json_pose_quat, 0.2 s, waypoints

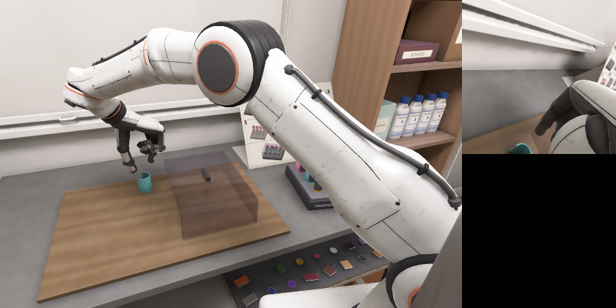R 645 449 113, -1 0 -100, 77 -63 -1, 29, tips 21 32 176, 22 101 178, 9 62 105, -14 57 94, -30 56 85. Base. Camera -115 283 540, 87 -12 -47, -13 -99 2
{"arm": {"position": [0.645, 0.449, 0.113], "rotation": [0.002, -0.904, -0.428, 0.004], "gripper": 0.029, "thumb": [0.021, 0.032, 0.176], "index": [0.022, 0.101, 0.178], "middle": [0.009, 0.062, 0.105], "ring": [-0.014, 0.057, 0.094], "little": [-0.030, 0.056, 0.085]}, "base": [0.000, 0.000, 0.000]}

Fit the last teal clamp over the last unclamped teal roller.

{"arm": {"position": [0.644, 0.450, 0.099], "index": [0.021, 0.101, 0.178], "middle": [0.008, 0.062, 0.105], "ring": [-0.014, 0.057, 0.093], "little": [-0.030, 0.055, 0.085]}}
